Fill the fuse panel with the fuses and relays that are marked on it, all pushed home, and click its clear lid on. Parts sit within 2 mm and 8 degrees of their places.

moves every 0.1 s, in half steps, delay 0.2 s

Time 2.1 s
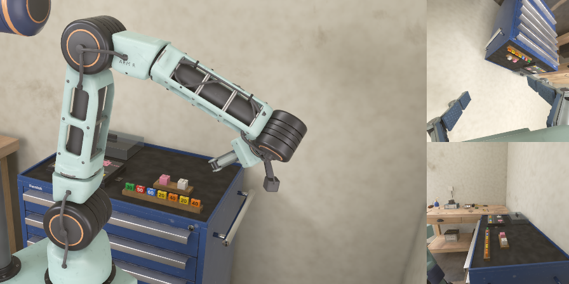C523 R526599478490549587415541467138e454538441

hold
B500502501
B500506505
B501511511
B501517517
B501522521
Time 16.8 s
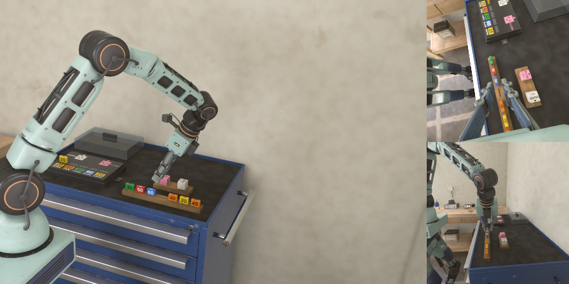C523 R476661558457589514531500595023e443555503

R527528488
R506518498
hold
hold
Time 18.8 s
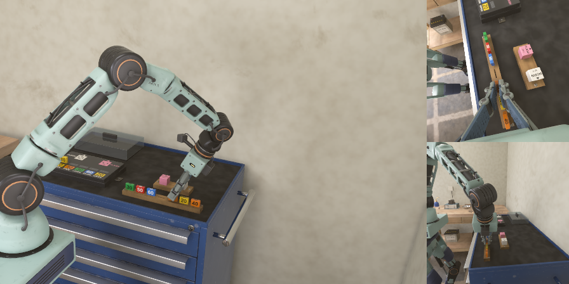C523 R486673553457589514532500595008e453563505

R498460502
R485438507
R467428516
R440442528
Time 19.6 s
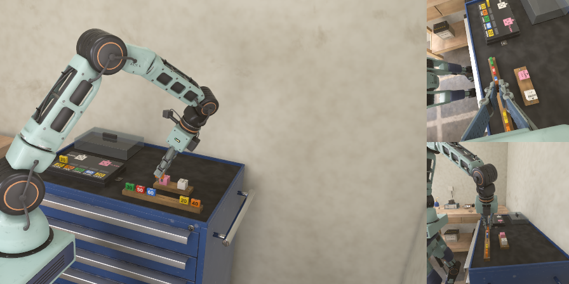C523 R472657560458590514532500595008e442554502

R394500549
R396500549
R396500551
R396500551
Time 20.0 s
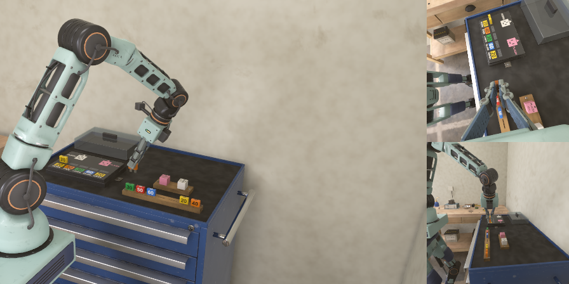C523 R449656571458590514532500595008e432550503

R394498549
R394498549
R394500549
R396502551e468502526
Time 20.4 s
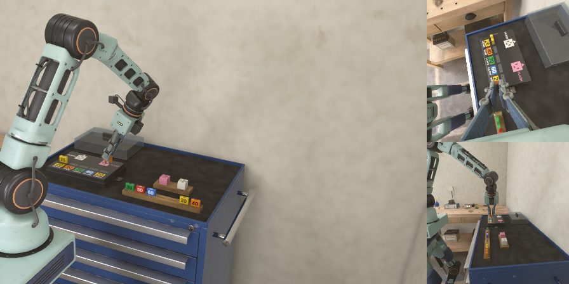C523 R426656582458590514532500595008e424548505

R398506549e470506528
R411522542e480512531
R430536533502500502500e490516533
R461538519
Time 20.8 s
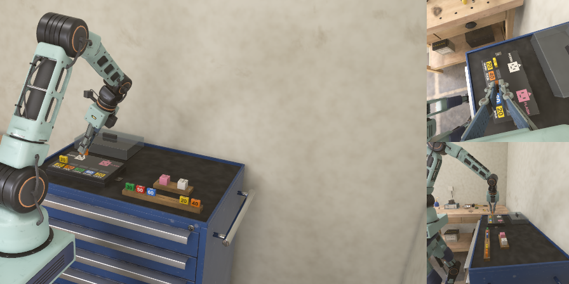C523 R404658593458590514532500595008e418548510

R483532509
R496518502
R500506500
hold
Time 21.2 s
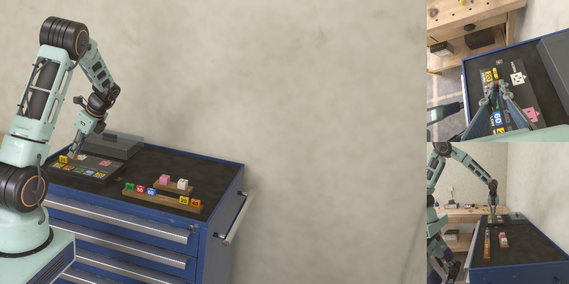C523 R396665597457589514532500595008e417551516

hold
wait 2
R500504500
R500508500
R500510500
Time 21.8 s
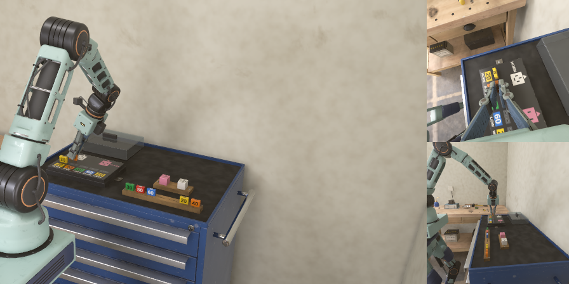C523 R396665597457589514532500595008e417552517

R500512500
R500520500
R502526500
R502532500
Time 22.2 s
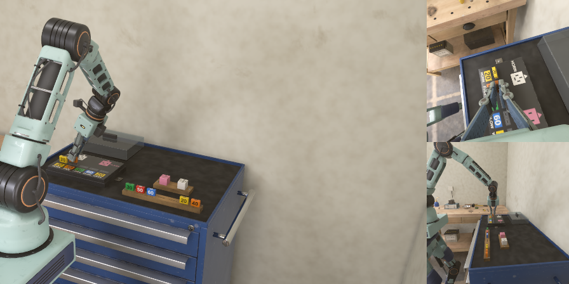C523 R396668597457589514532500595008e417552518

R500534500
R500528500
R500526500
R500514500
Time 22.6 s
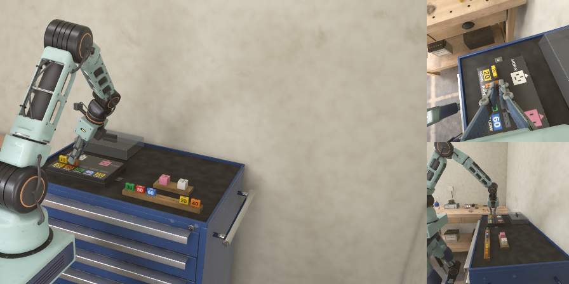C523 R397670597457589515532499595008e418553519

R500500500
R500498500
hold
hold
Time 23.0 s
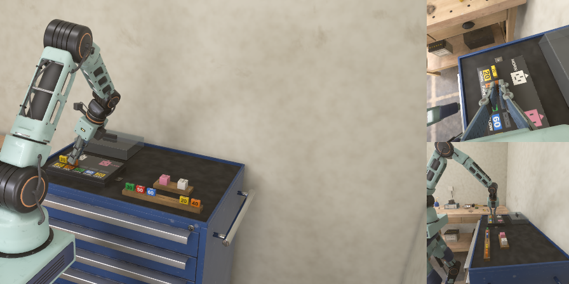C523 R396670597457589514532500595008e418553519

R500498500500500500515
R500500500
R500498500
R502496500
R502482498
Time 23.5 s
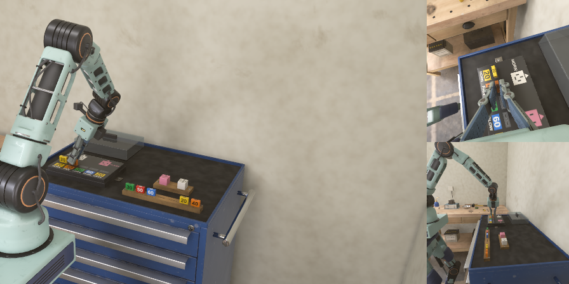C523 R396670597457589515531500595016e418553519

R506470494
R527462484
R552466471
R573478461
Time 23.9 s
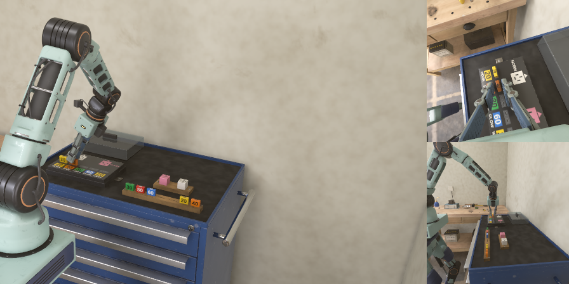C523 R397666596457589515532500595023e418552517

R583492454498500498500
R585498452
R586500450
R588500450
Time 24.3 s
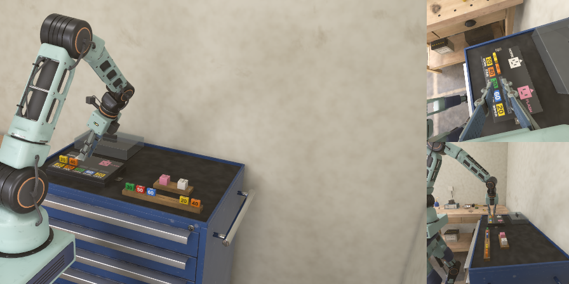C523 R411661588458589515532500595023e420549509

R588502450
R585502452
R585504452
R583510454
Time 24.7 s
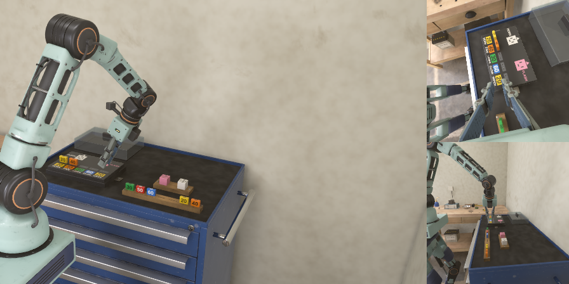C523 R430661577458590514532500595023e425548504

R573516459
R550522471500500498500e516508505
R525524486e509508511
R506516496
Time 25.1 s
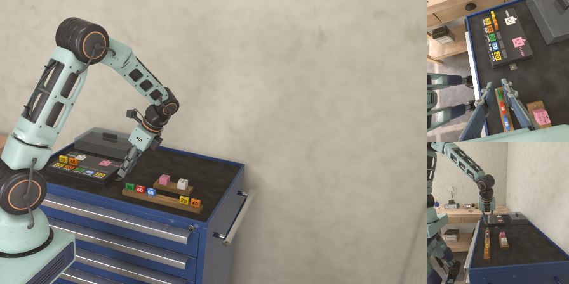C523 R447663567458589514532500595023e432549502

R502506498
hold
hold
R500510500
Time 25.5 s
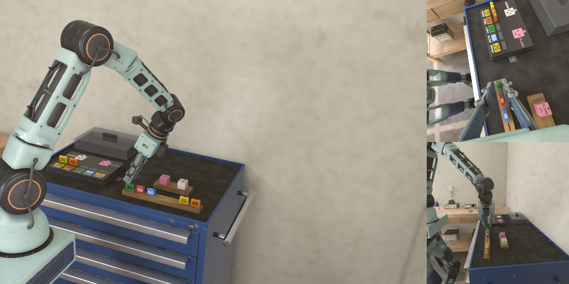C523 R450666565458590514532500595023e433550504

R500520500
R500526500
R500528500
R500522500
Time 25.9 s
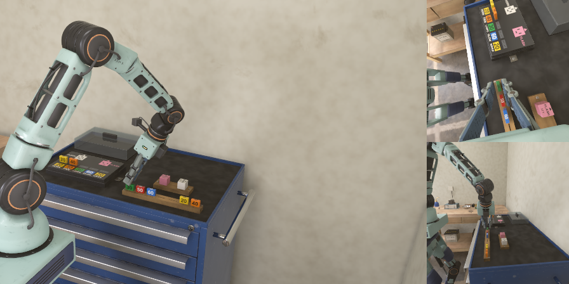C523 R450668565458590514532500595023e434551504

R500514500
R500506500
hold
hold
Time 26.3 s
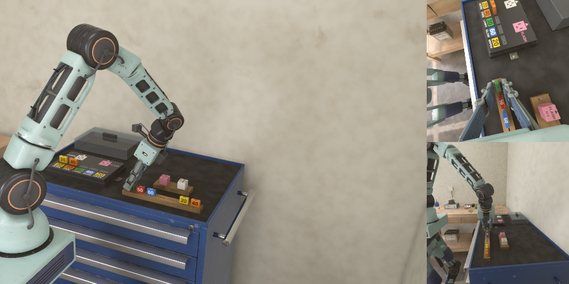C523 R450673565458590514532500595023e436553506

R500500500498500500477
hold
R500500500500500500500
hold
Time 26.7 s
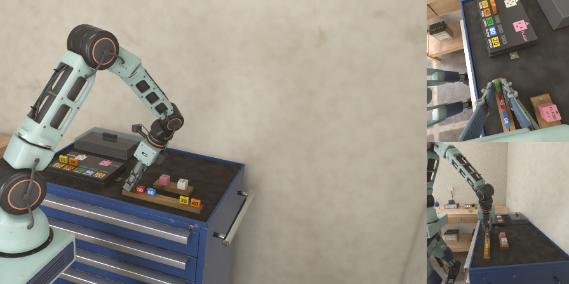C523 R450673565458590514532500595018e436553506

hold
hold
hold
hold
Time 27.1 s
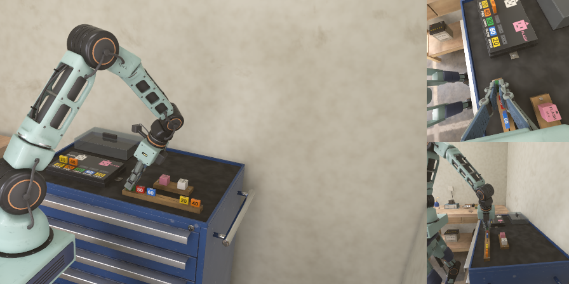C523 R450673565458590514532500595008e436553506

R500488500
R498466500
R490446505
R471434518
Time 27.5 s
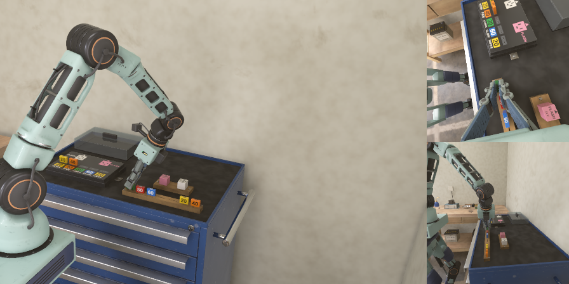C523 R450671565458590514532500595008e436552506

R448440535
R425462547
R410484556
R406496558
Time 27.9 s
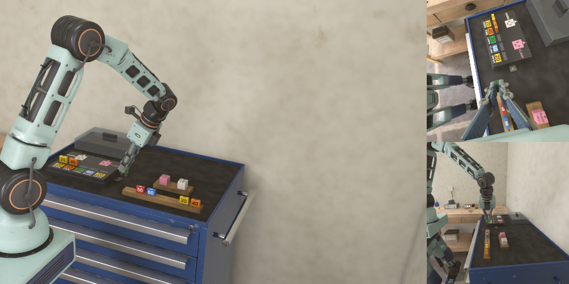C523 R442659570459590514532500595008e429548502

R406500558
R408500560
R410508558
R416520552
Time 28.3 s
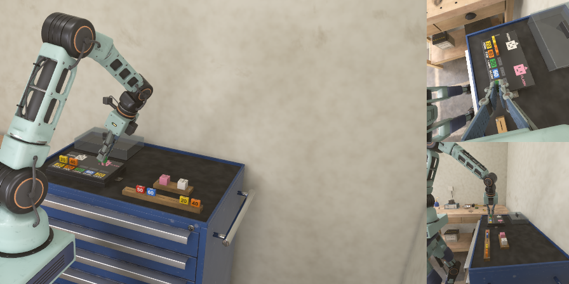C523 R422658583459590513532500595008e423547505

R437530540
R466536522
R489528507
hold
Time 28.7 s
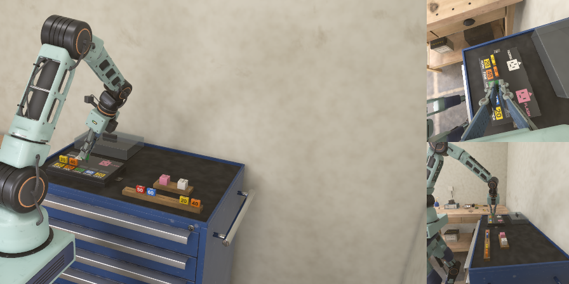C523 R407663593459590513532500595008e419550513

R500502500
hold
hold
R500504500
R500506500
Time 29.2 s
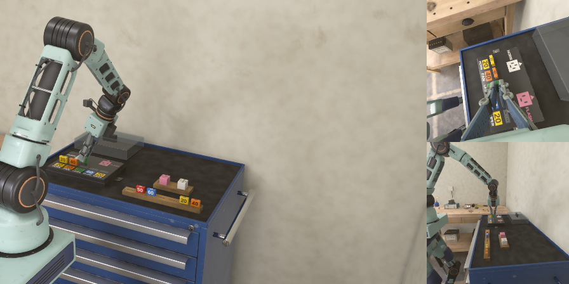C523 R406666594459590514532500595008e420551515

R498510500
R500512500
R500520500
R500526500
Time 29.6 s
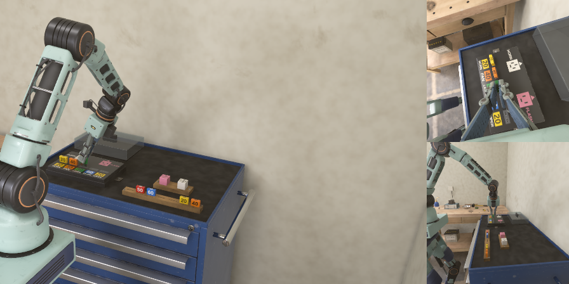C523 R406667594459590514532500595008e420552515

R500532500
R500534500
R500528500
R500526500
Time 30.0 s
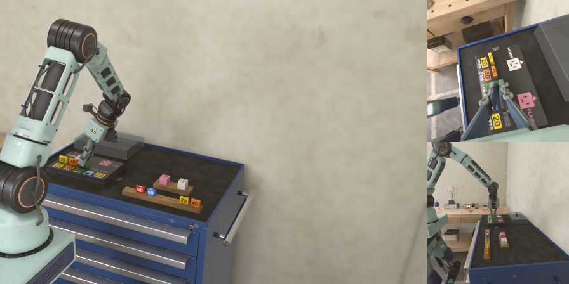C523 R406670594458590514532499595008e421553517

R500514500
R500500500
R500498500
hold
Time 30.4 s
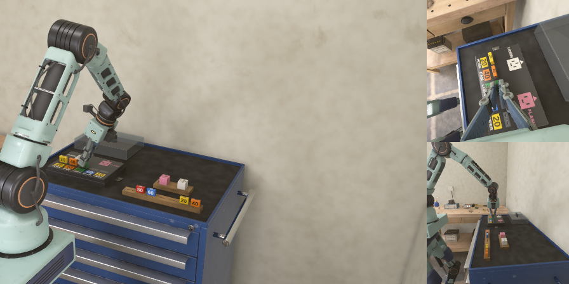C523 R406670594458590514532500595008e422553517

hold
R500498500500500500515
hold
hold
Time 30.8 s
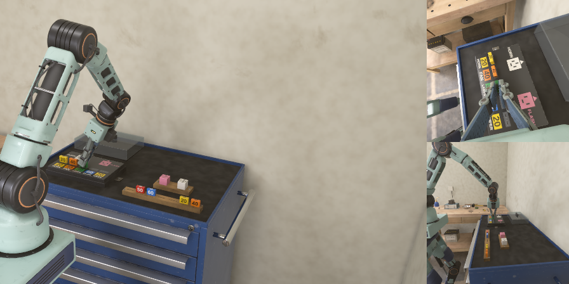C523 R406670594458590514532500595008e421553517

R500496500
R502480500
R510464495
R537460480
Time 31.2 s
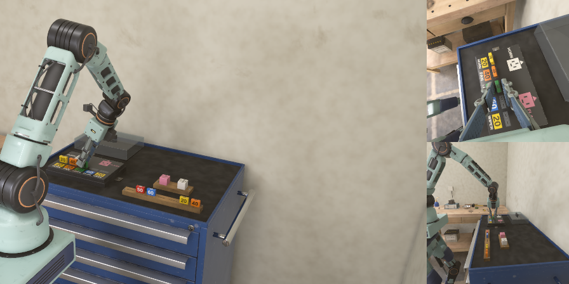C523 R406669594458590514532500595023e421553516

R565466464
R585480454
R594494450
R598502448e521500483
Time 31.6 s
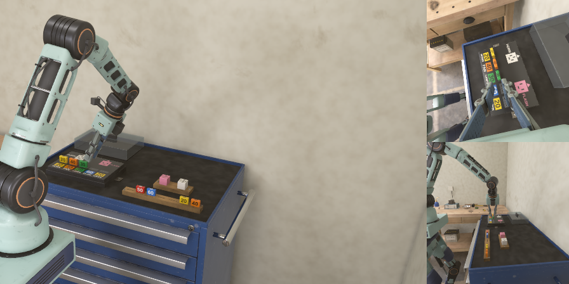C523 R416661588459590514532499595023e421549511

R600502447
R598500447
R598500447
R598502449
